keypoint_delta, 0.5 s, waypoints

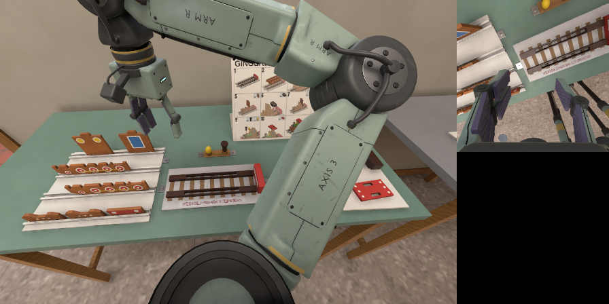R -155 267 318, 1 100 0, 95 -1 -31, 66. Base. Head -5 48. Camera 501, 0 74 67, 100 0 0

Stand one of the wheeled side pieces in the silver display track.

R366551515532499536463501467 B500500500
